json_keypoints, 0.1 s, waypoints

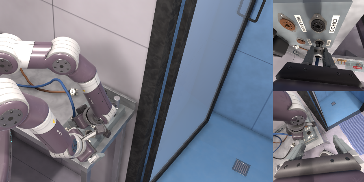R 400 28 203, 41 51 -76, 54 -81 -25, 94. L 369 231 86, -39 51 -76, -79 -61 0, 31. Camera 294 -694 1227, 21 66 -72, 97 -19 11
{"right": {"points": [350.8, -32.6, 294.2, 369.2, 74.1, 217.2, 430.3, -17.8, 188.8]}, "left": {"points": [416.2, 169.5, 177.9, 348.9, 215.6, 86.5, 389.0, 246.4, 86.4]}}

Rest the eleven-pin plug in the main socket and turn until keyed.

{"right": {"points": [350.7, -33.2, 294.1, 369.2, 73.6, 217.2, 430.3, -18.3, 188.8]}, "left": {"points": [415.7, 170.1, 175.3, 360.9, 224.8, 83.1, 377.0, 237.3, 83.1]}}
